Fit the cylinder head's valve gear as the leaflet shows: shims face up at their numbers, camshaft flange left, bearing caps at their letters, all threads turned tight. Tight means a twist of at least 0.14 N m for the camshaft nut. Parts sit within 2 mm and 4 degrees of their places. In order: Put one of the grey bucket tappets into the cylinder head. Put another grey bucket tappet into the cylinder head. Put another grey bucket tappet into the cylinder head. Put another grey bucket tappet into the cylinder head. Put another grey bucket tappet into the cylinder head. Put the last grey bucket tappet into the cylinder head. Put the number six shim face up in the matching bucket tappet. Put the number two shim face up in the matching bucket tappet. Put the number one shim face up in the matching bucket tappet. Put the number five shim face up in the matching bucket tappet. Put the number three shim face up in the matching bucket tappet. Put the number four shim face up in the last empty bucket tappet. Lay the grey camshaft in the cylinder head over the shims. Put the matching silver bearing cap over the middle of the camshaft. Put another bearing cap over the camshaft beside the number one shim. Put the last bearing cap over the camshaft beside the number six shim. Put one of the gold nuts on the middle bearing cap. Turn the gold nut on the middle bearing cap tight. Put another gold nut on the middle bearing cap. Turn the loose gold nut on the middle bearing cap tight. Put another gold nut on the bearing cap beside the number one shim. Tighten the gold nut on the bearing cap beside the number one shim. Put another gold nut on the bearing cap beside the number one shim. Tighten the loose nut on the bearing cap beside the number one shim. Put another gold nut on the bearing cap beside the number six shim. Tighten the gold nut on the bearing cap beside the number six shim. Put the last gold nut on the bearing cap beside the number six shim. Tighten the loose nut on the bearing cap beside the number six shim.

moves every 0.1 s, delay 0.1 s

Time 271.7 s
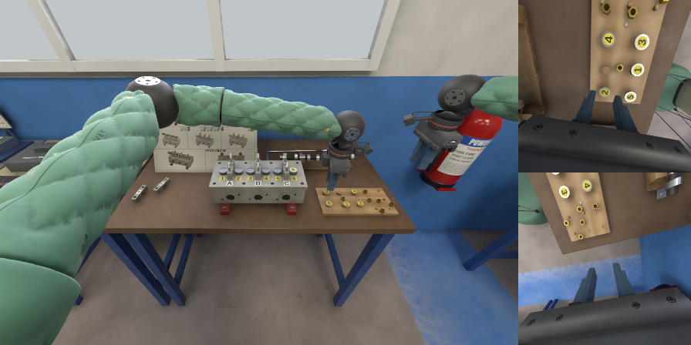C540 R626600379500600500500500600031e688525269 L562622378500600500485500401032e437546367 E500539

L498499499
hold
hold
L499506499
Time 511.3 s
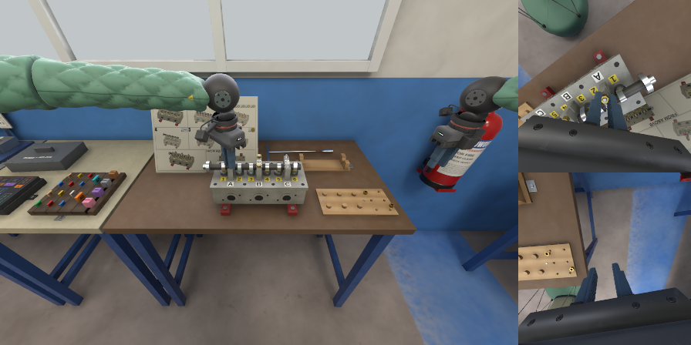C540 R642600379500600500599500515028e684507265 L479598375500600500431500573012e359527335 E500539

hold
L499498499500500500510
L499498499500500500509
hold
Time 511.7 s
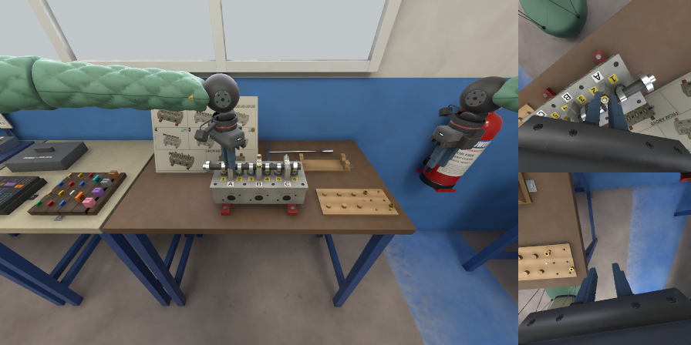C540 R642600379500600500599500515028e684507265 L479598375500600500432500573022e359527336 E500539

hold
L499499499500496500500
L499499499500477500500
L499499498500457500500e505494502
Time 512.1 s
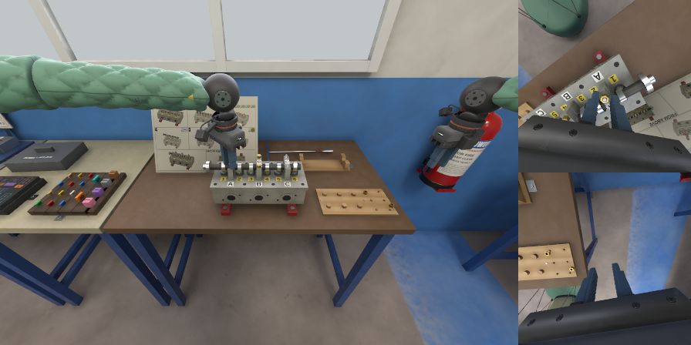C540 R642600379500600500599500515028e684507265 L479598375500600500428500569021e360527336 E500539

L499499498500447500500
L499498499500445500500e504492501
L499499499500445500500
L499499499500445500500e505491501
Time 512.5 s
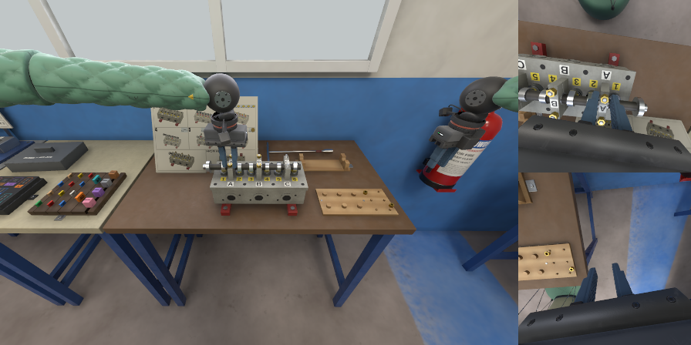C540 R642600379500600500599500515028e684507265 L479598375500600500400500501021e360524335 E500539

L499499499500444500500
L499498499500445500500e507491502
L499498499500445500500
L499498499501443500500e506490501
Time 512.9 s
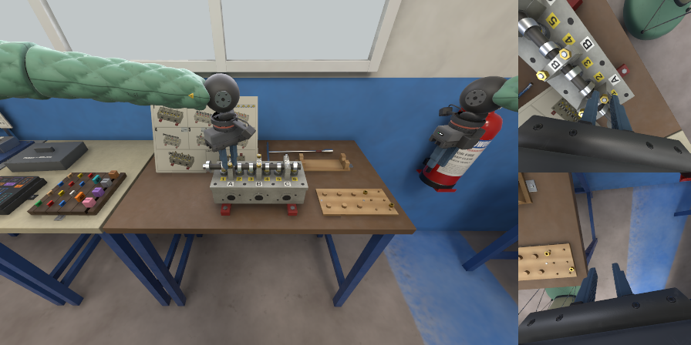C540 R642600379500600500599500515028e684507265 L479598375500600500430499429021e361520334 E500539

L499499499501444500500
L500498499500443500500e507489501
L499499499500443499500
L499499499500445500500e507489501
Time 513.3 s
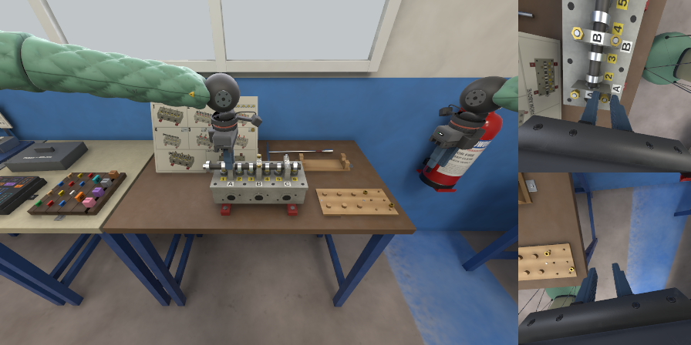C540 R642600379500600500599500515028e684507265 L479598375500600500503500400021e363515334 E500539

L498498499500444500500
L499498499500444500500e509488501
L499499499500445500500
L500499499500444500500e510487501
